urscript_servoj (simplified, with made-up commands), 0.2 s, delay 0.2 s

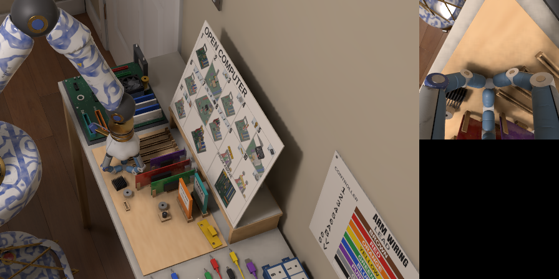R joints -11 36 -21 124 29 25 -41, 433 -41 6, 0 0 -100, 99 14 0, 14, tips 0 -14 132, 14 7 133, -14 7 133. Torso joints 522. Base. Camera 121 -1083 1516, 29 55 -78, 91 -40 6
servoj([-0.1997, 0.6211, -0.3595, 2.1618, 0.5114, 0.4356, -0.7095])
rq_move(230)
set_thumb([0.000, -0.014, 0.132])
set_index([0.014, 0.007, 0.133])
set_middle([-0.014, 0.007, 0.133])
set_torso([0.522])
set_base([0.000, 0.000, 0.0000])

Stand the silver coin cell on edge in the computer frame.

servoj([-0.2055, 0.6134, -0.3663, 2.1626, 0.5057, 0.4434, -0.7043])
rq_move(255)
set_thumb([0.000, -0.012, 0.131])
set_index([0.007, 0.004, 0.130])
set_middle([-0.007, 0.004, 0.130])
set_base([0.000, 0.000, -0.0002])
